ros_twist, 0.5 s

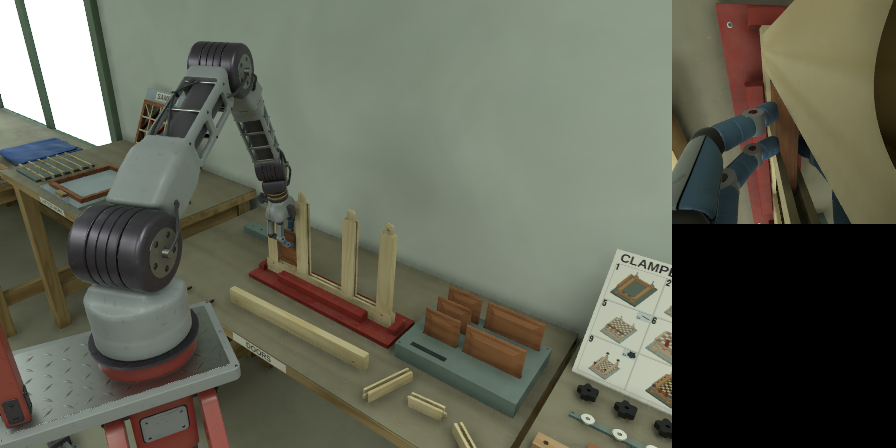R 644 -450 152, 7 -20 -98, 40 -89 21, 9, tips 18 -10 145, 18 15 146, -18 14 147, -18 -11 146. Base. Camera -582 21 872, 79 -41 -45, -45 -89 1

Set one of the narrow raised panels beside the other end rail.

twist: {linear: {x: 0.000, y: 0.001, z: -0.025}, angular: {x: 0.00, y: 0.00, z: 0.00}}
gripper: {position: 0.000}
thumb: {thumb_x: 0.001, thumb_y: -0.019, thumb_z: 0.007}
index: {index_x: -0.002, index_y: 0.033, index_z: 0.016}
middle: {middle_x: -0.002, middle_y: 0.035, middle_z: 0.016}
ring: {ring_x: -0.002, ring_y: -0.030, ring_z: 0.014}
cmd_vel: {linear: {x: 0.000, y: 0.000}, angular: {z: 0.000}}
